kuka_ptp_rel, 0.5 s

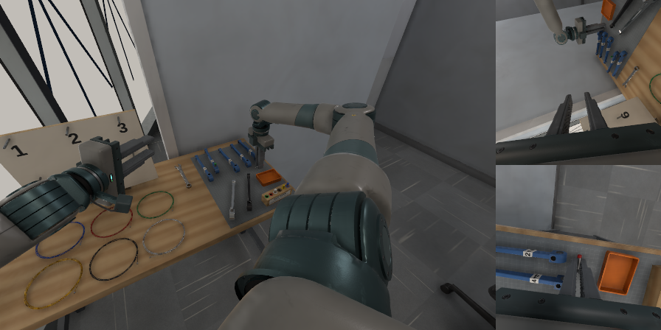R joints -30 82 19 79 85 -78 -70, 387 -778 13, 0 0 -100, -83 56 0, 8. L joints 80 0 -85 102 -152 32 -43, 528 -374 314, 25 -95 -21, 8 24 -97, 28. Torso joints 692. Camera 93 -81 626, 35 -69 -63, -89 -45 0

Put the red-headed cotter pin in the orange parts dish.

R: PTP_REL {A1 -5.11, A2 -11.07, A3 24.78, A4 12.45, A5 -9.99, A6 -19.55, A7 3.38}
R: GRIP(0.2)
L: PTP_REL {A1 0.01, A2 -0.02, A3 0.01, A4 0.03, A5 -0.01, A6 0.05, A7 0.01}
